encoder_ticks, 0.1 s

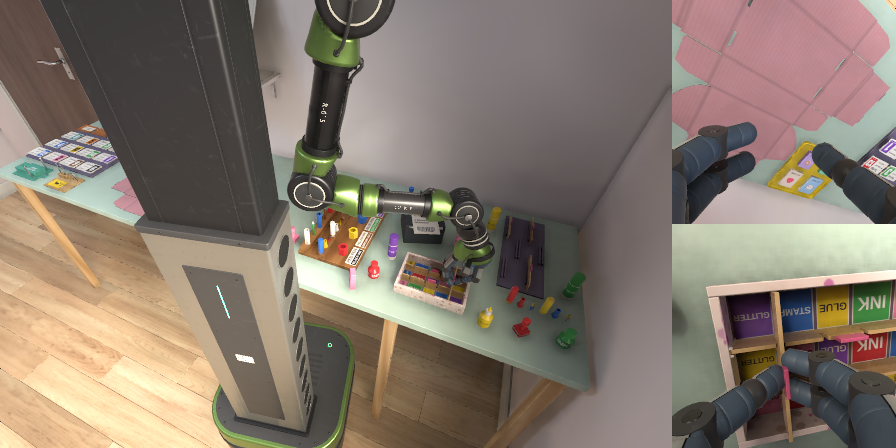R joints 84 -19 107 -12 -60 -159, 93 -501 52, 1 18 -98, 22 96 17, 0, tips 0 -6 144, 12 7 146, -12 7 146. L joints 18 -8 132 -50 -101 -108, 378 428 280, 17 23 -96, -28 94 17, 39, tips 0 29 145, 12 -27 146, -12 -27 146. Torso joints 737. Base. Camera -550 -319 792, 72 16 -67, 20 -98 -1
3007,1828,3270,1912,1362,241,0,0,-6,144,12,7,146,-12,7,146,2253,1961,3544,1475,901,815,39,0,29,145,12,-27,146,-12,-27,146,737,0,0,2048

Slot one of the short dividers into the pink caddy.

3005,1829,3261,1910,1369,245,0,0,21,127,12,-20,129,-12,-19,131,2253,1961,3544,1475,901,815,39,0,29,145,12,-28,146,-12,-28,146,737,0,0,2048
